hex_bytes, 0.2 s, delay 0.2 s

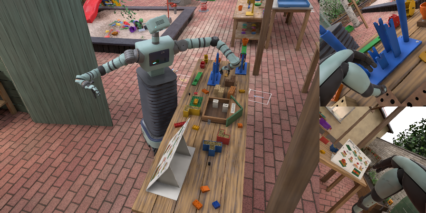R -545 943 1459, 43 79 -44, 55 -61 -56, 81, tips 13 -10 103, 18 89 104, 3 90 105. L 535 1088 1930, 15 95 27, 86 1 -51, 42, tips 13 -12 104, 20 -66 105, 6 -67 105. Base. Camera 1946, -4 59 80, 100 7 0

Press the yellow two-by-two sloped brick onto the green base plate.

8008008008008008000008008008008008008008008008009EF75990E7EC7FE842796800800800800800800800800800800800800
